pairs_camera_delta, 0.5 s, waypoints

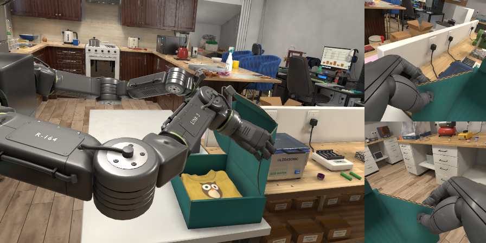R 211 65 706, 50 49 72, 69 28 -67, 0, tips 13 37 102, 16 47 104, 4 49 104, -10 51 102, -23 46 92. L 135 -42 1013, 67 74 1, -29 28 -91, 0, tips 14 -37 102, 19 -46 104, 4 -49 105, -11 -51 102, -23 -46 92. Base. Camera 1302, 9 -95 -31

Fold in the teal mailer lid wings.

R: position x=-4 y=-1 z=+5 rotation rx=-0.2 ry=+1.1 rz=+0.4 thumb thumb_x=+3 thumb_y=+18 thumb_z=-9 index index_x=+0 index_y=-12 index_z=-5 middle middle_x=+0 middle_y=-6 middle_z=-3 ring ring_x=+0 ring_y=-2 ring_z=-1 little little_x=+0 little_y=+0 little_z=+0 | L: position x=-1 y=+3 z=-6 rotation rx=-0.4 ry=-1.1 rz=-0.4 thumb thumb_x=+3 thumb_y=-18 thumb_z=-9 index index_x=-2 index_y=+12 index_z=-6 middle middle_x=+0 middle_y=+6 middle_z=-3 ring ring_x=+0 ring_y=+3 ring_z=-1 little little_x=+0 little_y=+0 little_z=+0 | base forward=+0 left=+0 turn_left=+0.0
